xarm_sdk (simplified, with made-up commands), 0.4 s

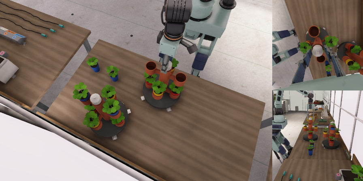R 460 -34 306, 0 1 -100, 100 -2 0, 54. Base. Camera 879 36 949, -36 -20 -91, -40 91 -5
arm.set_servo_cartesian([460.0, -34.3, 305.7, 180.0, -0.3, 88.7])
arm.set_gripper_position(332)
base.move(0.0, 0.0, 0.0)

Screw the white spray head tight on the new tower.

arm.set_servo_cartesian([460.5, -34.7, 305.9, 179.6, 0.1, 138.7])
base.move(-0.1, 0.0, 0.0)
